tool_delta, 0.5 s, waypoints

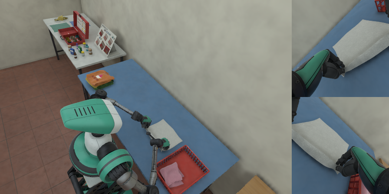R 231 1340 799, 3 100 3, 77 -4 64, 0, tips 15 35 125, 22 50 125, 4 52 126, -13 47 122, -28 49 109. L 107 1341 991, 3 100 2, -88 3 -47, 0, tips 15 -37 125, 22 -51 126, 3 -48 126, -13 -47 122, -27 -49 110. Base. Camera 1395, 5 70 71, 100 -7 0

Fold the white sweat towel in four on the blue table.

R506448498501501499499t505541477i497477488m501489494r500500500l500500500 L504555498499500499500t505459477i496523488m502511493r500500500l500500500 B500500500
